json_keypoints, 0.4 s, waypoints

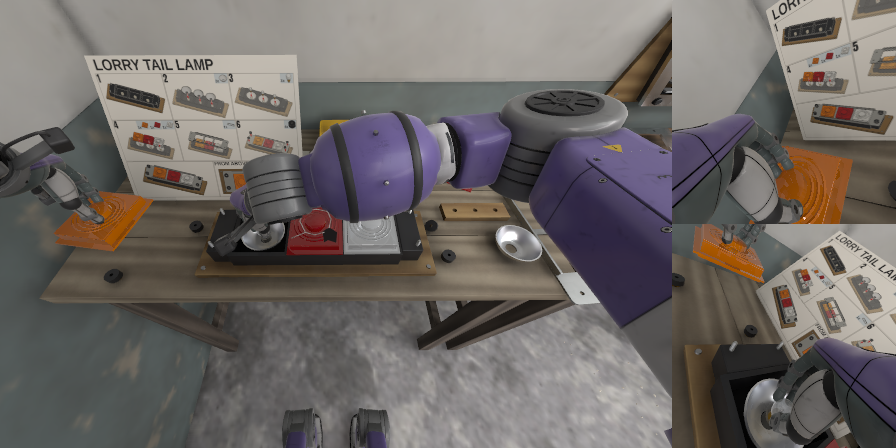R 424 150 43, 5 2 -100, 74 67 5, 13, tips 15 33 124, 23 59 123, 5 64 124, -10 43 56. L 416 418 118, 0 0 -100, -76 -65 0, 33, tips 15 -21 124, 24 -69 125, 6 -69 125, -10 -43 56. Base. Head 0 54. Camera 153 -1 435, 58 0 -81, 0 -100 0
{"right": {"points": [417.8, 148.0, 162.9, 411.3, 138.8, 42.3, 436.1, 161.2, 43.9], "thumb": [14.7, 32.6, 123.5], "index": [22.8, 58.6, 123.4], "middle": [5.2, 63.6, 124.1], "ring": [-9.9, 43.2, 55.8]}, "left": {"points": [416.0, 418.6, 237.5, 396.4, 401.3, 117.5, 436.5, 435.3, 117.5], "thumb": [15.1, -21.0, 124.0], "index": [23.8, -68.7, 125.3], "middle": [5.8, -68.6, 124.9], "ring": [-9.9, -43.0, 55.8]}, "base": [0.0, 0.0, 0.000], "head": [-0.001, 0.948]}

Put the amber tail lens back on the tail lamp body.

{"right": {"points": [420.2, 147.3, 165.8, 418.1, 142.0, 45.5, 433.0, 155.4, 46.3], "thumb": [19.4, 64.2, 109.6], "index": [21.3, 48.4, 119.9], "middle": [5.3, 48.5, 117.9], "ring": [-9.8, 43.2, 55.8]}, "left": {"points": [417.4, 419.2, 237.2, 403.3, 406.6, 117.2, 432.1, 431.0, 117.2], "thumb": [17.0, -40.4, 119.7], "index": [22.6, -58.5, 122.7], "middle": [5.4, -59.2, 121.8], "ring": [-9.8, -43.1, 55.8]}, "base": [0.1, -0.1, 0.000], "head": [-0.001, 0.946]}
